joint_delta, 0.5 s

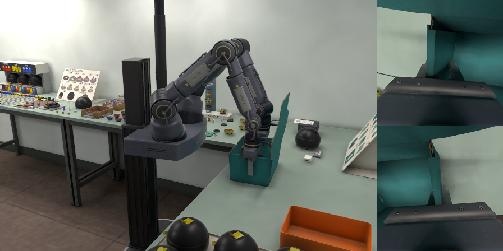R joints -22 54 -24 108 -2 23 14, 441 -153 838, 1 0 -100, -9 -100 0, 9. L joints -29 59 -19 99 -20 33 30, 462 100 845, 1 14 -99, -9 -99 -14, 47. Torso joints 574. Base. Camera 601 -1500 1475, -30 91 -30, 95 31 -1

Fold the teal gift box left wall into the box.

R504503502495500505498498 L535479516510505488472462 B500500500
